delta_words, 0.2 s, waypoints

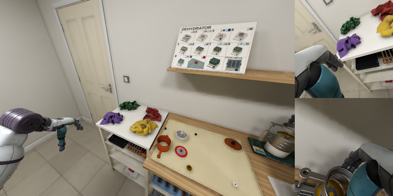R 906 441 445, 7 100 4, 70 -7 71, 96, tips 21 -2 154, 33 114 155, 9 114 154. L -443 472 404, 0 100 0, -7 0 -100, 119, tips 21 14 152, 30 -130 154, 6 -130 154. Base. Camera 683, 0 47 88, 100 0 0

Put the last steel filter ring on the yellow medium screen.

R down 21 away 1 tipaway 0 close 15t501525501i499489501m499487499 L right 0
